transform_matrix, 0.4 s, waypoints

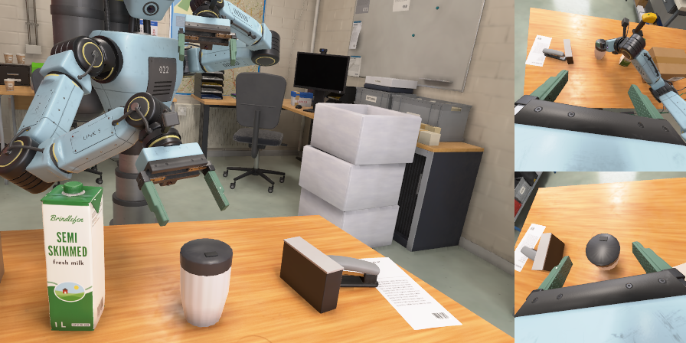R 519 -478 185, 70 -32 -64, -42 -91 -1, 110. L 351 -165 430, 42 -64 -64, -84 -54 0, 110. Camera 834 -1014 445, -35 89 -29, 92 38 9
right matrix: 0.575 -0.423 0.700 0.519 -0.279 -0.906 -0.318 -0.478 0.769 -0.012 -0.639 0.185; gripper: 0.110
left matrix: 0.350 -0.839 0.417 0.351 -0.538 -0.544 -0.644 -0.165 0.767 0.001 -0.642 0.430; gripper: 0.110

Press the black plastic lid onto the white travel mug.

right matrix: 0.578 -0.423 0.698 0.486 -0.280 -0.906 -0.317 -0.463 0.767 -0.012 -0.642 0.225
left matrix: 0.350 -0.839 0.417 0.351 -0.538 -0.544 -0.644 -0.164 0.767 0.000 -0.642 0.430
